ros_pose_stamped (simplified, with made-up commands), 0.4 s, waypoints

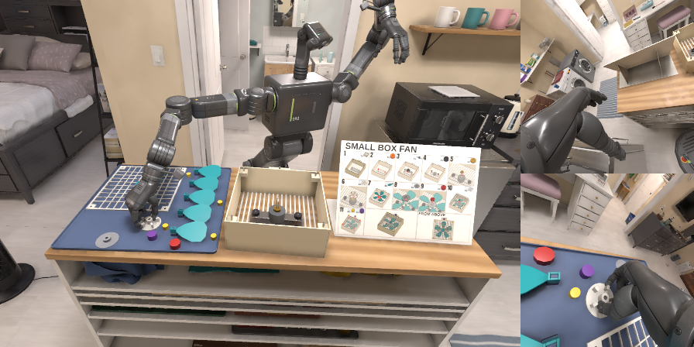R 391 -733 23, 0 0 -100, 50 -87 0, 18, tips 15 25 124, 16 72 125, 6 44 66, -10 41 58, -21 41 53. L 262 239 442, 0 0 -100, -100 0 0, 96, tips 15 12 123, 21 -106 124, 4 -106 125, -13 -107 122, -28 -104 102. Base. Camera 1128 -680 640, -76 35 -55, 40 92 3
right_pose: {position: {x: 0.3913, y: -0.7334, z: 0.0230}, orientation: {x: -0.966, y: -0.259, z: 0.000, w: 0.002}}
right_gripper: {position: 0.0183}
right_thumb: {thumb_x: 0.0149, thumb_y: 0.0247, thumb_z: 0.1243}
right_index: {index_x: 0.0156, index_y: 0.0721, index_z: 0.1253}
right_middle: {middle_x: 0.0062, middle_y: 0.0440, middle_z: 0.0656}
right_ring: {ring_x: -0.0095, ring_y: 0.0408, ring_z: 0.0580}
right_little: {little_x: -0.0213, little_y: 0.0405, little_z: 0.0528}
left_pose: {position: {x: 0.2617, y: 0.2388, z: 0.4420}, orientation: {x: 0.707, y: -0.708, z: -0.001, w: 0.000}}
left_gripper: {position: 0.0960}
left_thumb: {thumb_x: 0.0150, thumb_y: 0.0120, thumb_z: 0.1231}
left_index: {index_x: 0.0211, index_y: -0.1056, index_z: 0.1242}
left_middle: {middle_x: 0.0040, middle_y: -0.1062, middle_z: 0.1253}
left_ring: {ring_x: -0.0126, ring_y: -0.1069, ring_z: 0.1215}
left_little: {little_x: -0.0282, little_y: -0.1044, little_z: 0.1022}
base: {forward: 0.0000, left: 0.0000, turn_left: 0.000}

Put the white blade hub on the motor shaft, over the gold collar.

right_pose: {position: {x: 0.4007, y: -0.7054, z: 0.0775}, orientation: {x: -0.966, y: -0.257, z: 0.000, w: 0.001}}
right_gripper: {position: 0.0034}
right_thumb: {thumb_x: 0.0165, thumb_y: 0.0399, thumb_z: 0.1207}
right_index: {index_x: 0.0171, index_y: 0.0581, index_z: 0.1223}
right_middle: {middle_x: 0.0062, middle_y: 0.0445, middle_z: 0.0632}
right_ring: {ring_x: -0.0105, ring_y: 0.0419, ring_z: 0.0566}
right_little: {little_x: -0.0213, little_y: 0.0413, little_z: 0.0512}
left_pose: {position: {x: 0.2616, y: 0.2387, z: 0.4420}, orientation: {x: 0.707, y: -0.708, z: -0.001, w: 0.000}}
